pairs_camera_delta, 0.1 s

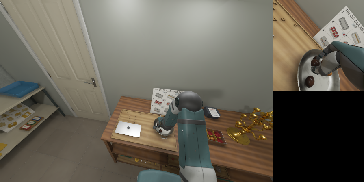R 219 331 897, 0 74 67, 8 -67 74, 14, tips 15 26 124, 15 67 126, 7 44 70. Base. Camera 890, 0 -78 -63

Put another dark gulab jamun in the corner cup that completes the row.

position x=+35 y=-20 z=-26 rotation rx=+0.0 ry=+3.5 rz=+2.8 grip=-14 thumb thumb_x=+1 thumb_y=+4 thumb_z=-1 index index_x=+1 index_y=-4 index_z=-1 middle middle_x=+0 middle_y=+0 middle_z=-1 | base forward=+0 left=+0 turn_left=+0.0
